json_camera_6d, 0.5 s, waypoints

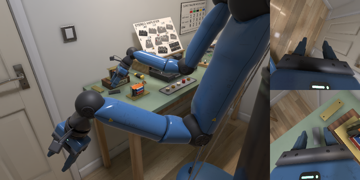R -138 -43 1106, -55 79 27, -21 -45 87, 56. L -231 212 539, -51 78 36, -77 -60 22, 54. Base. Camera 538, -7 -88 -47
{"right": {"position": [-0.138, -0.043, 1.106], "rotation": [-0.807, -0.424, -0.411, -0.207, -0.448, 0.870], "gripper": 0.056}, "left": {"position": [-0.231, 0.212, 0.539], "rotation": [-0.387, 0.169, -0.906, -0.769, -0.602, 0.217], "gripper": 0.054}, "base": [0.000, 0.000, 0.000]}

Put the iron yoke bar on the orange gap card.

{"right": {"position": [-0.136, 0.002, 1.130], "rotation": [-0.805, -0.430, -0.409, -0.207, -0.442, 0.873], "gripper": 0.056}, "left": {"position": [-0.231, 0.212, 0.539], "rotation": [-0.387, 0.169, -0.906, -0.769, -0.602, 0.216], "gripper": 0.054}, "base": [0.000, 0.000, 0.000]}
